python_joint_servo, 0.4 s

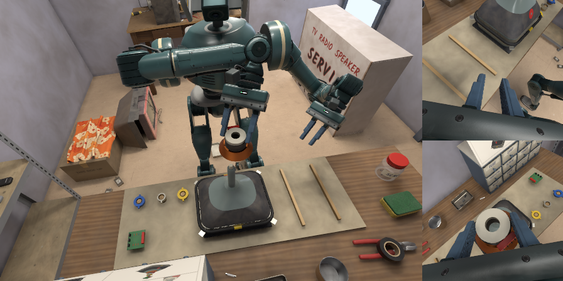R joints 118 8 -91 96 -102 110 112, 477 -33 339, 59 -37 -72, -53 -85 0, 57. L joints 12 40 11 127 -98 96 -26, 399 237 164, 35 -61 -71, -87 -49 0, 26. Torso joints 316. Base. Camera 841 -110 760, -65 2 -76, 14 99 -9
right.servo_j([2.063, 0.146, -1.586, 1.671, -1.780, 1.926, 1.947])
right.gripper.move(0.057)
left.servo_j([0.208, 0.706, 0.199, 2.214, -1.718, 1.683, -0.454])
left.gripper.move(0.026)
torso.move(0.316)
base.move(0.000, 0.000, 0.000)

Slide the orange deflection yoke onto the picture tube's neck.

right.servo_j([2.104, 0.177, -1.748, 1.600, -1.773, 1.760, 1.889])
right.gripper.move(0.045)
